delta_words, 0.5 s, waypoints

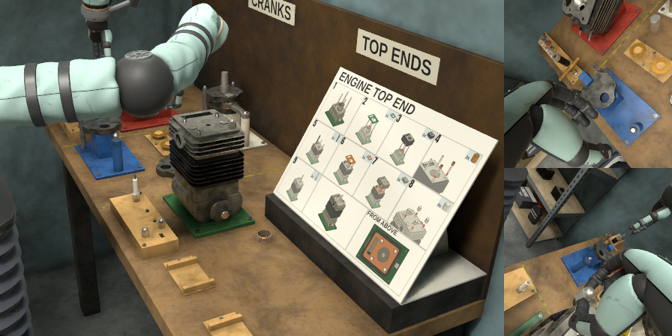R -164 451 1193, -1 100 0, -72 0 69, 4, tips 15 27 90, 15 49 92, 6 38 53. L -329 430 1403, 19 91 -38, 42 -42 -80, 32, tips 13 -16 105, 20 -61 105, 5 -62 105. Base. Camera 1477, 1 44 90, 100 -2 0

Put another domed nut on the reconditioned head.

R right 34 down 6 away 20 ccw 19 close 4t500504498i501495498m500500500 L right 0 open 1t500500500i500500500m500500500 B500500500
